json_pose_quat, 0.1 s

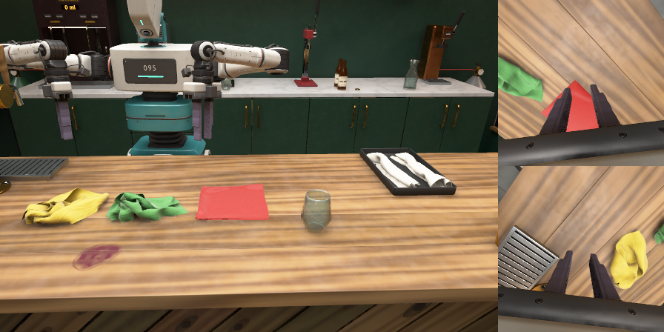R 474 -194 1078, 16 4 -99, 77 61 15, 33. L 464 242 1078, 16 -3 -99, -83 54 -15, 37. Base. Camera 1569 420 1463, -91 -2 -40, -3 100 1
{"right": {"position": [0.474, -0.194, 1.078], "rotation": [0.063, 0.436, 0.896, 0.053], "gripper": 0.033}, "left": {"position": [0.464, 0.242, 1.078], "rotation": [0.066, -0.475, 0.876, -0.050], "gripper": 0.037}, "base": [0.000, 0.000, 0.000]}

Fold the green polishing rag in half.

{"right": {"position": [0.497, -0.179, 1.073], "rotation": [0.083, 0.378, 0.920, 0.058]}, "left": {"position": [0.483, 0.240, 1.074], "rotation": [0.092, -0.418, 0.902, -0.055]}}
